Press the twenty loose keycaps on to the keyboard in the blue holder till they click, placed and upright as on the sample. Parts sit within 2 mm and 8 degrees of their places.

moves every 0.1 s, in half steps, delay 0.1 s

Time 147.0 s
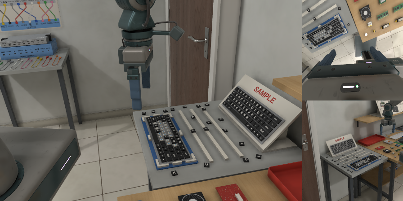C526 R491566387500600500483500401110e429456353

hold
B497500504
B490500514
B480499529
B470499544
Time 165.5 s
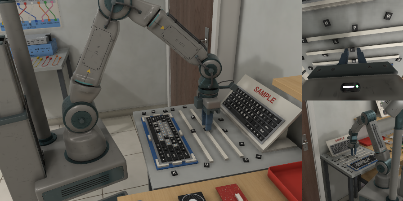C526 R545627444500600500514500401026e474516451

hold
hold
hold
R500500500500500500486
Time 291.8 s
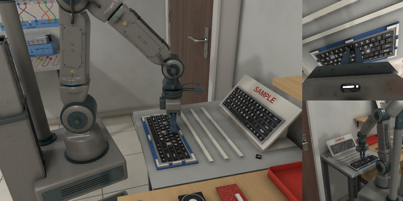C526 R510624441500600499506499400015e444506441

R481512513501484503500
hold
hold
R502500501500500500500
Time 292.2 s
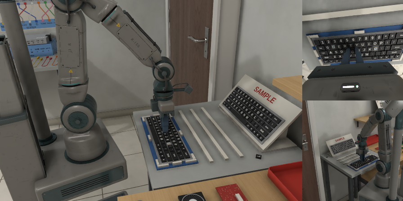C526 R506626443499600500517500401015e443506441

hold
R500500500
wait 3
R500504500
R498508499
hold
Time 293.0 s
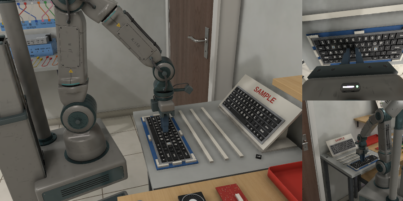C526 R506627443499600500517500401015e444506441

R498502499500500500510
R500500500500500500507
hold
hold
hold
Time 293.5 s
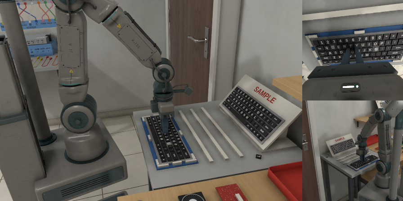C526 R506627443499600500517500401015e444506441

hold
hold
R496494499
R494488498500500500485
R494490498
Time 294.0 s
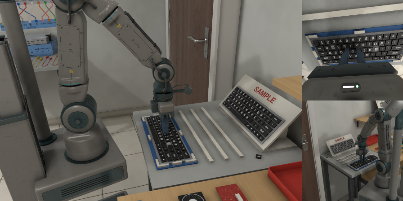C526 R506626443499600500517500401008e443506441

R498498499
R500512500
R500520500
R500518500
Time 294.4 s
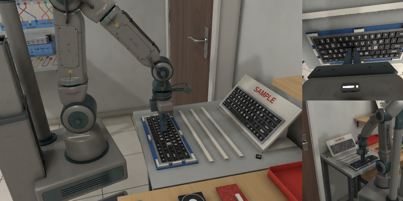C526 R505627443499600500517500401005e443506441

hold
hold
R500496500
R504484499500498500521
